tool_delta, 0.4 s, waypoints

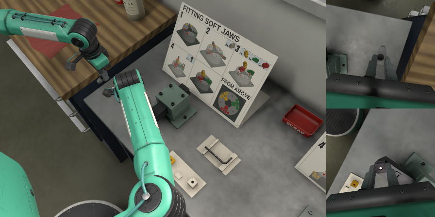R -187 840 492, 0 100 0, 6 0 100, 25. L -329 779 654, -1 100 0, -66 0 75, 17. Base. Camera 944, -11 84 53, 99 13 0

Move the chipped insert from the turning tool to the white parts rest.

R484481480500500511476 L500501500500500501483 B500500500
